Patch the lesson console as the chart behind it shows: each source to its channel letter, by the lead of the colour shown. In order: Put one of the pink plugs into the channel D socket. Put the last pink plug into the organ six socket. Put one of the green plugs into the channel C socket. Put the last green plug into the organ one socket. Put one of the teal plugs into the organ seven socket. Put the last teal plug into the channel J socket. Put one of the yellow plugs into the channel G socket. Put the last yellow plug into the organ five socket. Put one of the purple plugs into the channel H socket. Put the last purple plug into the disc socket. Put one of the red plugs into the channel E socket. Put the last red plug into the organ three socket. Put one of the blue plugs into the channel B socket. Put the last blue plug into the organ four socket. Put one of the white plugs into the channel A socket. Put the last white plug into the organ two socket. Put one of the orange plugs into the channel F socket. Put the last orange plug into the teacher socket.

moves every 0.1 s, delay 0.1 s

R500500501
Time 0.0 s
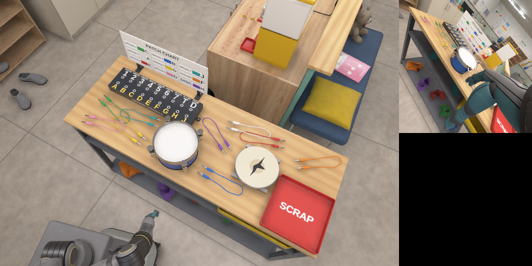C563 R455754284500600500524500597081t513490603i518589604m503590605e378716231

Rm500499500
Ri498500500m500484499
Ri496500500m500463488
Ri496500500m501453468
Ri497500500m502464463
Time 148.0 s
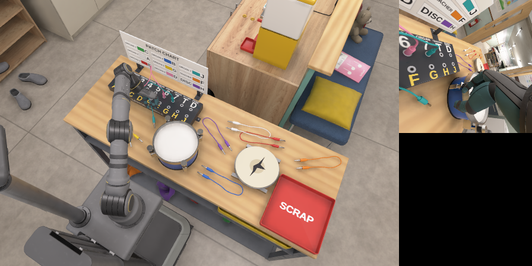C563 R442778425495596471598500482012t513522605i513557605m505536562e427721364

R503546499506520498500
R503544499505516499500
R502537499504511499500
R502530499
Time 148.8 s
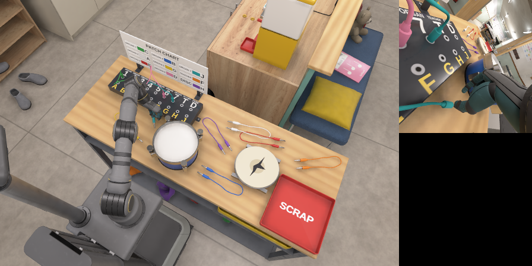C563 R443802425491598482589500455012t513522605i513557605m505536562e428732369

hold
hold
hold
R499500500502496499500
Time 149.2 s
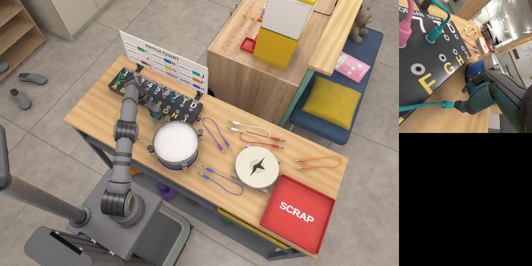C563 R443802425491598482589500455012t513522605i513557605m505536562e429732369

R497501500505491498500
R495502500507485497500
R495502500508482497500
R494503500509480498500
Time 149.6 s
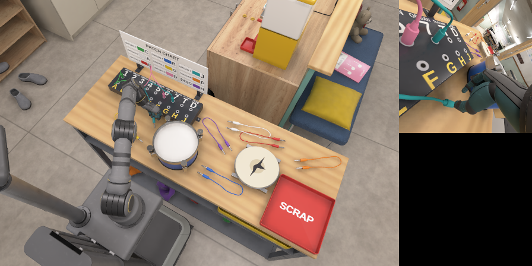C563 R442803426495599486593500465012t513522605i513557605m505536562e428728367

R494503500509479498500
R494504499510480498500
R495504499509481499500
R496508499507486500500
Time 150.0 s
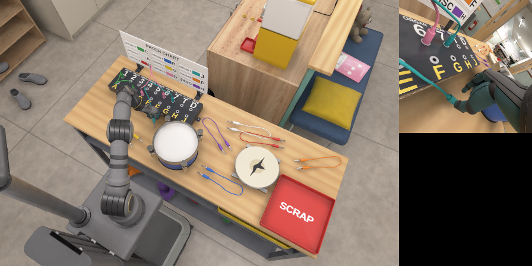C563 R440804426500600495599500487012t513522605i513557605m505536562e427719363

R498511499505490500500
R499513500
R500513500
R500509500
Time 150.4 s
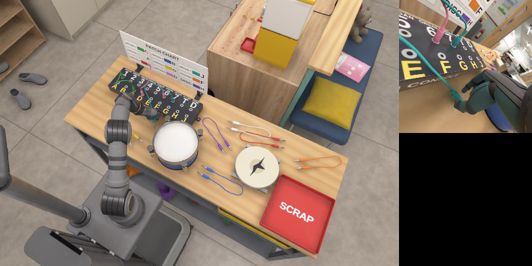C563 R439807426500600501600500498012t513522605i513557605m505536562e427716360

hold
hold
hold
Rt500505500i500495500
hold
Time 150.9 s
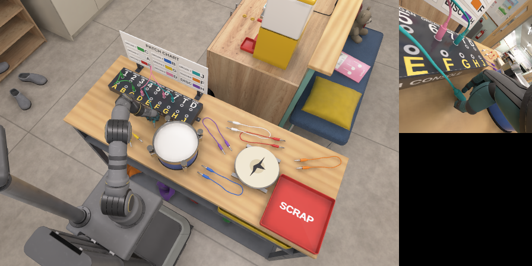C563 R439809426500600501600500498012t513522605i513557605m505536562e426717361

Rt500505500i500495500
Rt500505500i501495500
Rt500505500i501495500
Rt500501500i500498500
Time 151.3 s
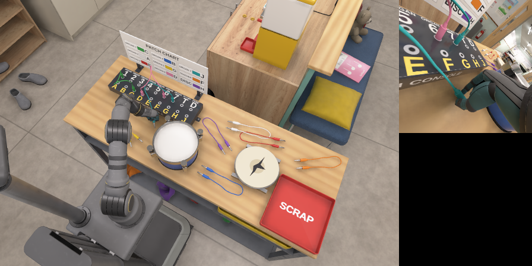C563 R439809426500600501600500498005t513527605i513552606m505536562e426717361

R501500500t501510496i501490496m500500499
Rt502520492i503480491m500500497
Rt503526488i505475487
Rm500500497
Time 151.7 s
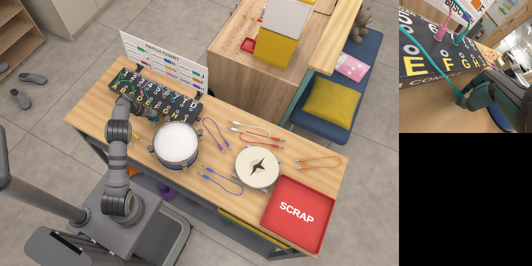C563 R439809426500600501600500498002t513529604i514550605m505536561e426717361

Ri504476488m500500497
hold
Rm500500497
hold
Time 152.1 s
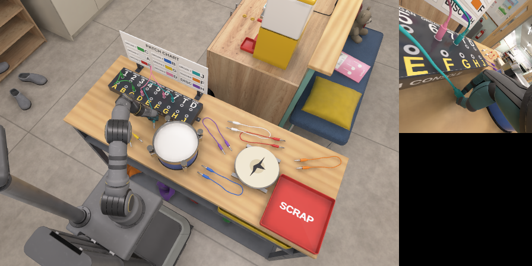C563 R439809426500600501600500498001t513529604i513549605m506536557e426717361

hold
R501491500500499500500m500500498
R501483500501498500500
R500473502503496500500
R500467503506493500500m500501498
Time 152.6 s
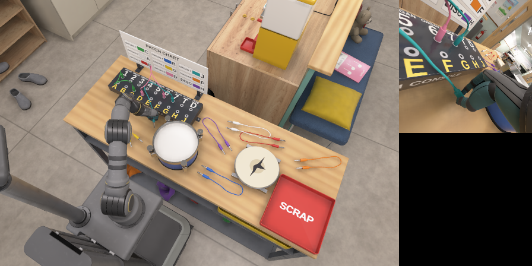C563 R439808426500600501600500499001t513529604i513549605m506537554e427716360

R499464506509489501500
R498463508511486501500
R498464510513483502500
R498464511514482502500
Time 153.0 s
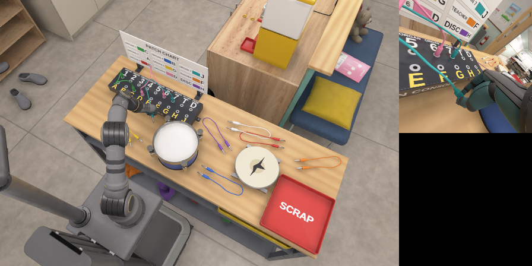C563 R438797428499600509600500509001t513529604i513549605m506538553e427708354

R499465511515481504500
R498465512515481504500
R499465512515481505500
R498465512515481506500
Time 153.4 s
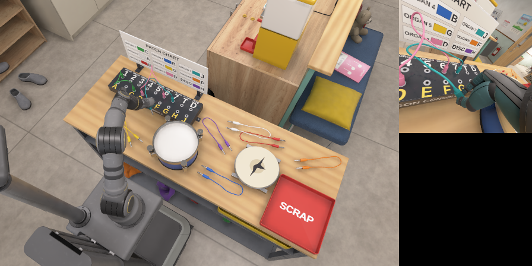C563 R437785433492597524596500529001t513529604i513549605m506538553e427701344

R499465512514481507500
R499465511514481508500
R499466512513481508500
R500468511512482508500
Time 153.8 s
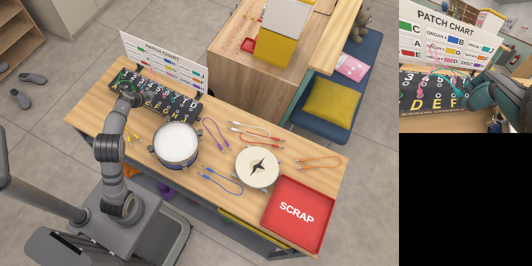C563 R436774437479591536587501549001t513530604i513549605m506538553e428696336

R500471511511484507500
R501476509509487506500
R501484506506492504500
hold
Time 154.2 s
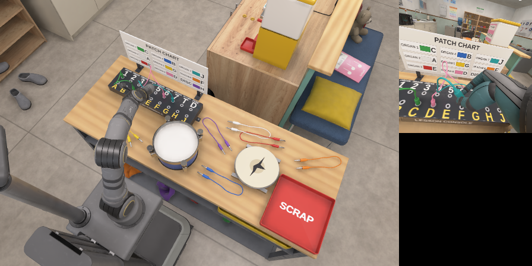C563 R435764441465584542576500564001t513529604i513549605m506538553e431694331

R501497501
R500499500501499501500
hold
R501500500
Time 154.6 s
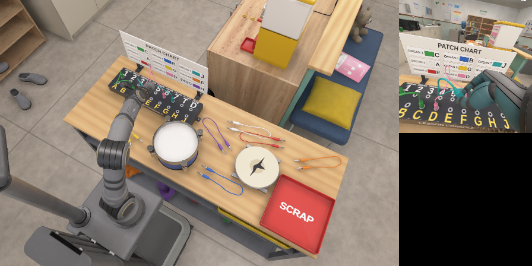C563 R435762441462582543574500567001t513530604i513549605m506538553e433694330

hold
hold
B500497500
B500488500
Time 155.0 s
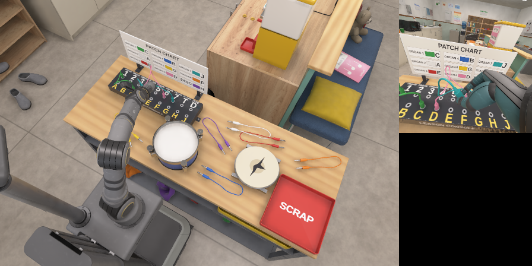C563 R435762441461582543574500568001t513530604i513549605m506538553e433694330

B500474500
B500460500
B501450500
B501442500
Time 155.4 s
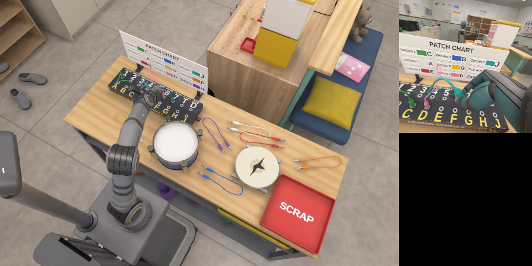C563 R446762435461582543574500567001t513530604i513549605m506538553e442694325

B501437500
B500435500
B500437500
B500443500
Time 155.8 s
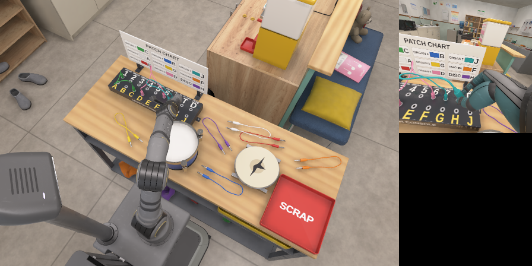C563 R469762423461581543574500567001t513530604i513549605m506538553e464694313

B501451500
B501461500
B500473500
B500488500
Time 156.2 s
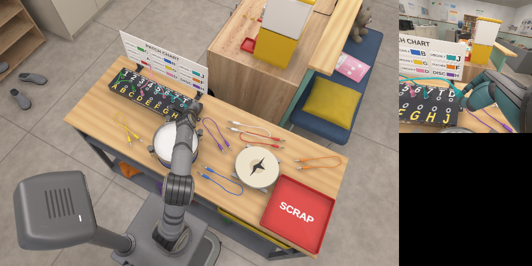C563 R487762413461581543574500567001t513530604i513549605m506538553e483694303

hold
hold
hold
hold
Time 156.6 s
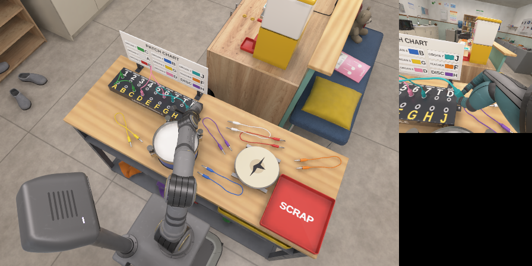C563 R487762413461582543574500568001t513530604i513549605m506538553e486694302

hold
hold
R500494502502497502500
R500488505504493504500
R499483512506488507500
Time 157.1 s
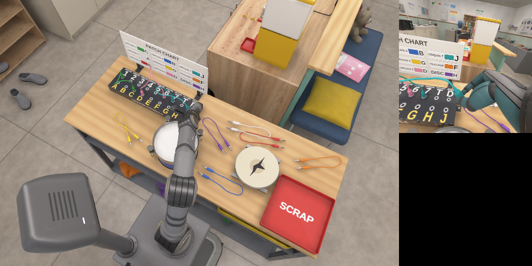C563 R487762413460581543573500568001t513529604i513549605m506538553e486694302

R497482518507485509500
R496485525509482511500
R496491529510481512500
R497502528510481513500
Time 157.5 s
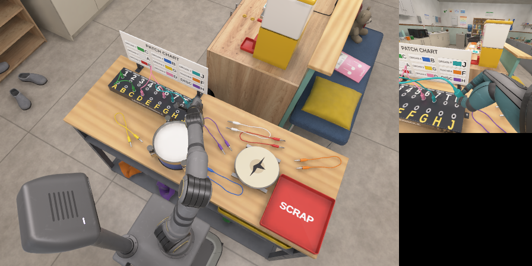C563 R485757418448575541562501578001t513530604i513549605m506538553e498698303

R498513525509481514500
R500525518508481514500
R501534512507481515500
R502540507507482515500
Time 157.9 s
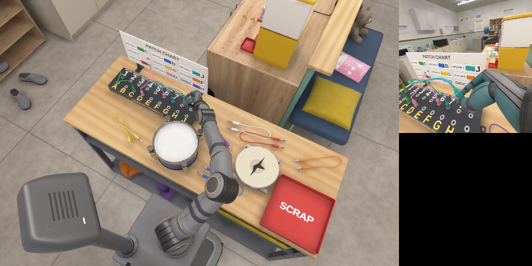C563 R484760426429562534544501590001t513530604i513549605m506538553e519717310

R502543505506482515500
R502544505505482515500
R501545504504482515500
R501544503503484513500
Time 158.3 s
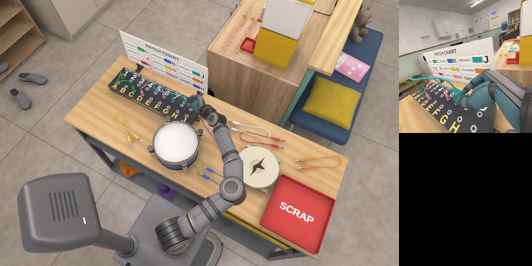C563 R484772428415548522525500597001t513530604i513549605m506538553e529746315

R500543502502487511500
R499537501501491507500
R499530500
R499519500500498502500
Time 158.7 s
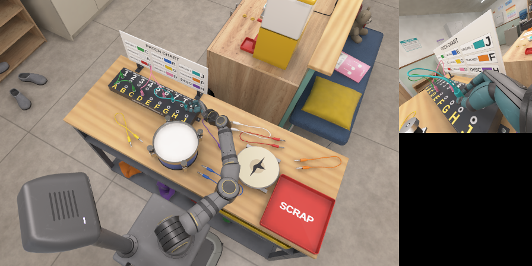C563 R484785429407535509509500600001t513530604i513549605m506538553e525765320

hold
hold
hold
hold
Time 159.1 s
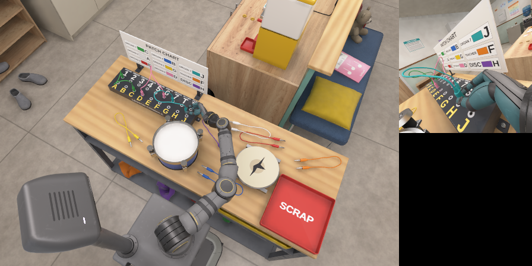C563 R483790429406534507507500600001t513530604i513549605m506538553e523768321

Rt504525488
hold
hold
hold
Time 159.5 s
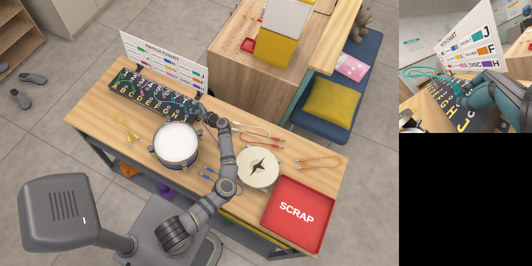C563 R483790429406534507507500600001t513530604i513549605m506538553e523768321

R500499499
hold
hold
R501504499
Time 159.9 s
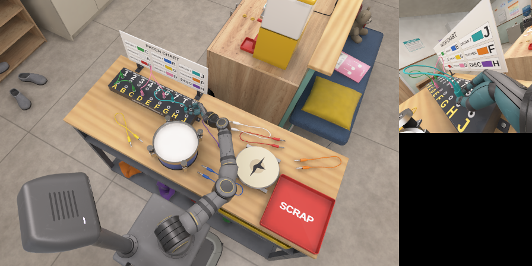C563 R483790429406534507507500600001t514530604i513550605m506538553e523768321

R501508498
R501511498
R501511499
hold
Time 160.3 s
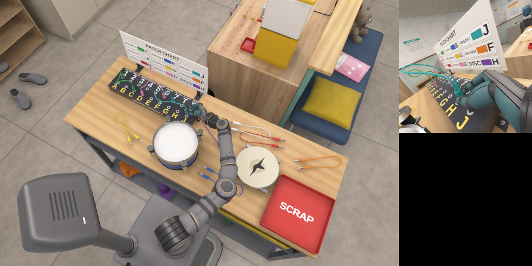C563 R483792428406534507507500600001t514530604i513550605m506538553e523769321

hold
Rt502524489
hold
hold
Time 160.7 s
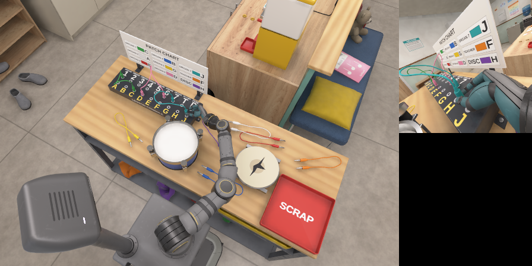C563 R483794428406534507507500600001t514530604i513550605m506538553e523770321

R501502500
R501504500500500501500
R501507500
R500509500
R500509500
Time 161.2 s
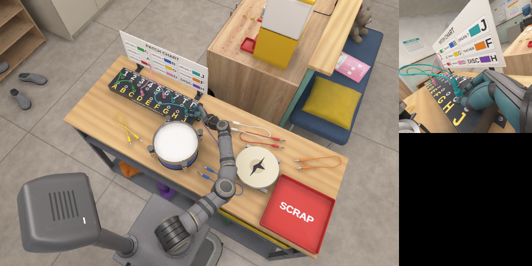C563 R484795428406533507507500600001t514530604i513550605m506538553e522771321

R500508500
hold
Rt500519493i504481492
R500502499t500507498i501493498
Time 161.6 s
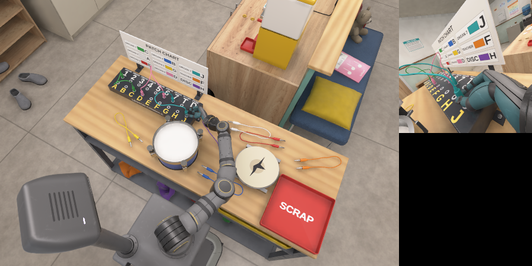C563 R484797429406533507507500600001t515530604i513549605m506538553e521772322

Rt500499500i500501500
Rt500499500i500501500
Rt500498500i500501500
Rt500498500i500502500
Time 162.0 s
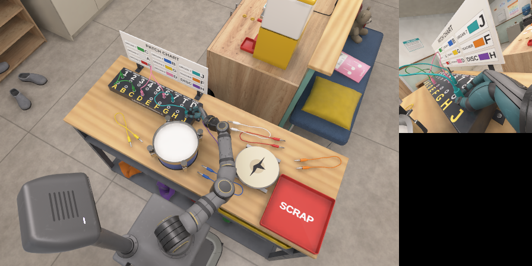C563 R484798428406533507507500600004t515528604i513552605m506538553e521772322

Rt500497500i500503500
Ri500502499
Rm500500501
Rt499499500m500499505
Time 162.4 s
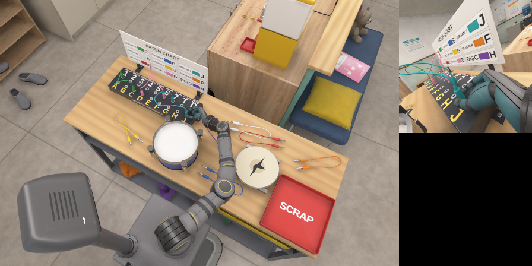C563 R484798428406533507507500600008t515525604i513554605m506538552e521772322

R501498500500500499500t498499500i500500501m500498506
R500491500499500493500i500500501m500499506e504491500
R499484500499500485500
R498478499499500478500m500501503
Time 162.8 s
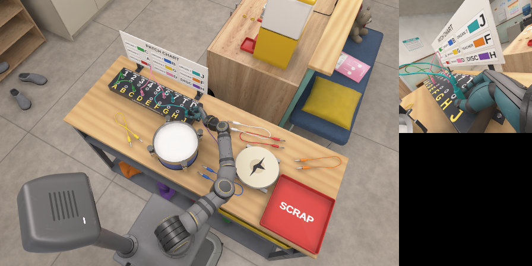C563 R484798428407535507507500600008t514524604i513555605m506536558e522771322

R498477499499500475500m500500502
R498482499498500474500
R498488500498500475500m500500502
R498494500498500475500
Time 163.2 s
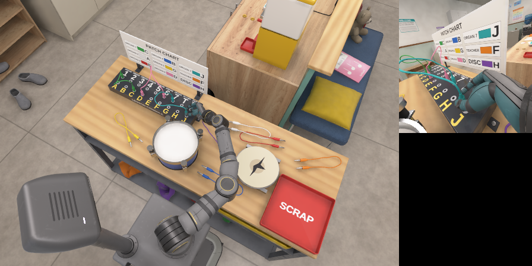C563 R483792428418557506507500600009t513524604i513554606m506536561e525759321

R497496500498500475500
R497497500498500475500
R497497500498500475500
R497497500498500475500
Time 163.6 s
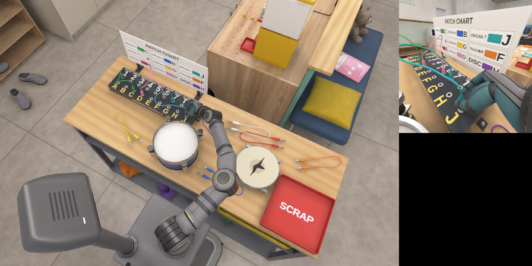C563 R483791428437578504507500600009t513524604i513554606m506536562e522745323

R497497500498500475500
R497497500498500475500
R497497500498500474500t499502500i500497500
R497497500499500474500t499505500i500494500e471472507
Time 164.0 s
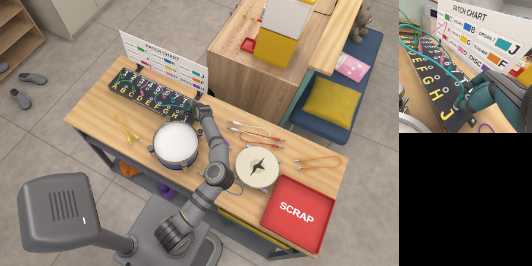C563 R482791428461592502507500600009t513524604i513554606m506536562e515732325

R497497500499500476500
R499498500499500483500t500505500i500496500
Rt501503499i501496499
Rt501510497i502488496m500500498
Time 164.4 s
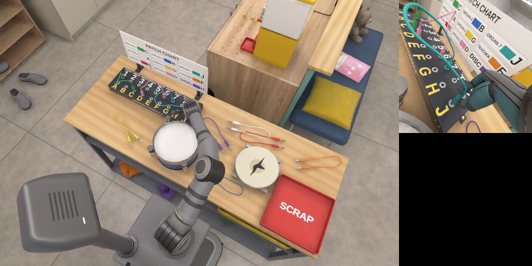C563 R482790428487599501507500600002t513529604i513549606m506536562e507724328

R501500499t500501500i500499500m499500500
R500504499t500502500i500496499
R500510499t501509497i502490496m500500498
R500515499t501513495i502486494
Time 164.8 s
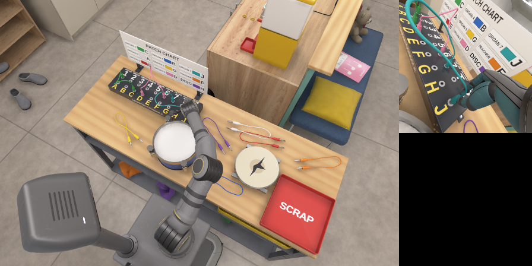C563 R482791428490599501507500600000t513530604i513548606m505536562e506724328

R500520499t501510497i502489496
R500523499t501509497i502491497m500500497
R500526499t501510497i502489496
R500519499t501509497i502490496m500500497
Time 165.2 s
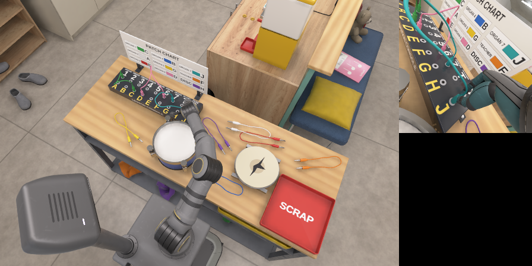C563 R482794429490599501507499600000t513532604i514546605m505536559e505725329

Rt501508497i501492497m500500497
Rt501507498i501493498
Rm500500498
Rt501509497i501492497m500500498
Rt501508497
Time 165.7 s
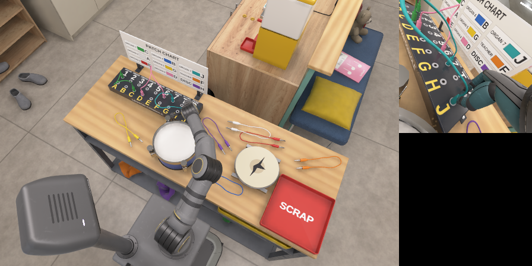C563 R483795429490599503507498600000t513531604i514545605m505537555e505725329

R499512498t501507498i501494498m500501498
R500503498
R500499498t501505499i501496499m500501500
R500498498t500499500i500502500m500500502
R499496498t500492500i499509500m500499506
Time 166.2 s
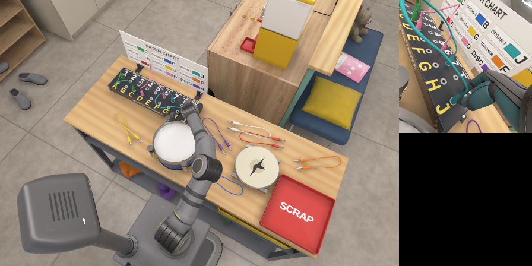C563 R483794429490599501507500600000t513532604i514546605m505538553e505725329

R499493499t500490501i499511500m500499505
R500487499i499510500
R500480500i499505500m500500502
R501474500m500500502
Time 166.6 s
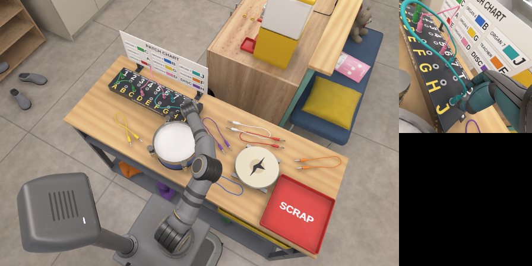C563 R482792428490599501507500600011t513523605i513557605m505537559e505724328

R501469500
R501472500m500500502
R500481500
R500491499m500500502
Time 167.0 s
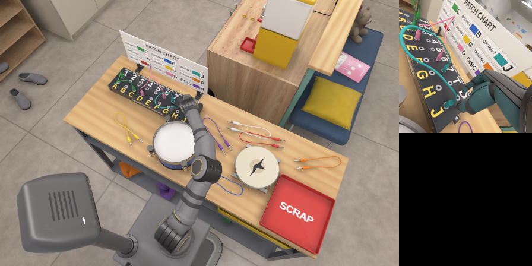C563 R482783429490599501507500600013t513521605i513557605m506536561e505721327

hold
hold
hold
R500497489
R500494477
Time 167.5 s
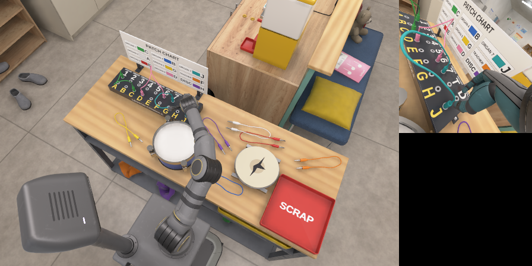C563 R482782428490599500507500600013t513521605i513557605m506536562e504721326

R498490462e507472470
R497488452500501499500e504465461
R495486444500502497500
R493484439499504494500
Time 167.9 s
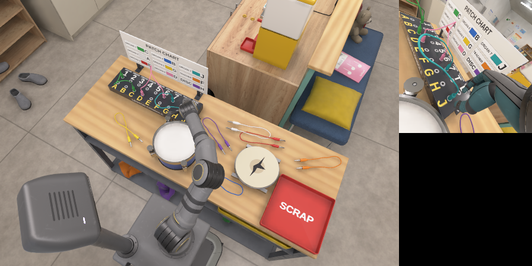C563 R481779419490599501507500600013t513521605i513557605m506536562e506713318

R490482436498508490500
R489482436497511486500
R488481444496514482500
R489480456495515481500
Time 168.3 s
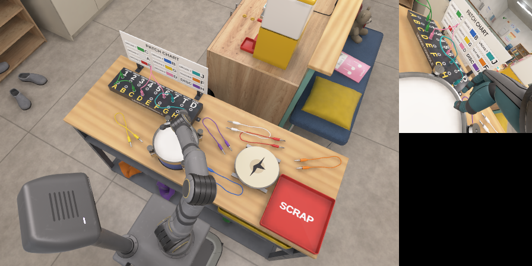C563 R479773399499600501514499599013t513521605i513557605m506536562e496697302

R489479476494515481500
R491478494494515482500
R493480506494513483500
R495483512495511486500
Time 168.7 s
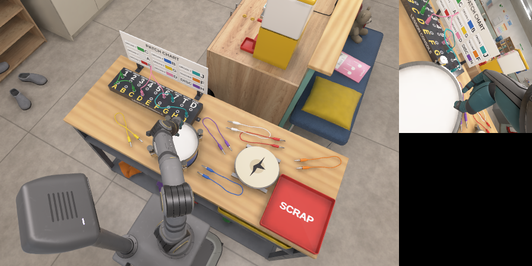C563 R476767388519598494530500595013t513521605i513557605m506536562e483692296

R497489510496507491500
hold
hold
hold
